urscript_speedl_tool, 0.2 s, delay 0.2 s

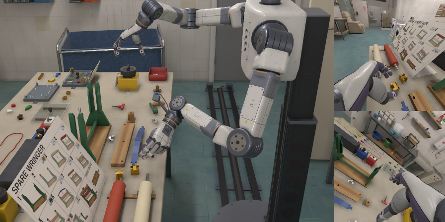R -171 537 1623, 0 100 0, -100 0 5, 96, tips 15 -12 123, 21 106 124, 4 106 125, -13 107 122, -28 104 102. L -102 792 1231, -68 73 -3, 0 5 100, 44, tips 15 -17 124, 24 -76 125, 7 -76 125, -10 -40 66, -21 -39 60. Base. Camera 882, -1 45 89, 100 2 0

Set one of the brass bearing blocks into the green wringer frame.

speedl(in_tool([0.000, 0.000, 0.000, 0.00, 0.00, 0.00]), a=5) # right
rq_move(0) # right
set_thumb([0.000, 0.000, 0.000]) # right
set_index([0.000, 0.000, 0.000]) # right
set_middle([0.000, 0.000, 0.000]) # right
set_ring([0.000, 0.000, 0.000]) # right
set_little([0.000, 0.000, 0.000]) # right
speedl(in_tool([-0.012, 0.006, 0.009, 0.01, 0.02, -0.07]), a=5) # left
rq_move(137) # left
set_thumb([0.000, 0.000, 0.000]) # left
set_index([0.000, 0.000, 0.000]) # left
set_middle([0.000, 0.000, 0.000]) # left
set_ring([0.000, 0.000, 0.000]) # left
set_little([0.000, 0.000, 0.000]) # left
set_base([0.000, 0.000, 0.00])
